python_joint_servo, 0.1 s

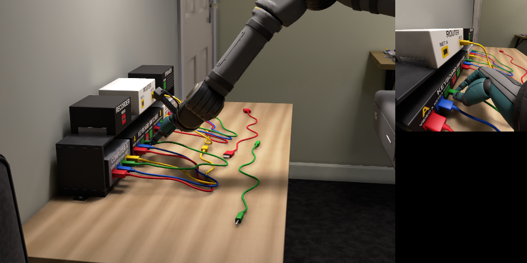R joints 25 73 27 80 55 -53 11, 645 -151 802, 71 -4 -70, -5 -100 1, 0, tips 13 32 104, 13 48 106, 6 37 53. Torso joints 581. Base. Camera 335 1009 1165, 17 -95 -28, -98 -17 -1
arm.servo_j([0.432, 1.269, 0.476, 1.389, 0.963, -0.922, 0.198])
arm.gripper.move(0.000)
arm.move_thumb(0.013, 0.032, 0.104)
arm.move_index(0.013, 0.048, 0.106)
arm.move_middle(0.006, 0.037, 0.053)
torso.move(0.581)
base.move(0.000, 0.000, 0.000)

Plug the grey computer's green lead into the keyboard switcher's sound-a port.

arm.servo_j([0.419, 1.290, 0.479, 1.347, 0.973, -0.913, 0.176])
arm.move_thumb(0.018, 0.062, 0.087)
arm.move_index(0.020, 0.015, 0.086)
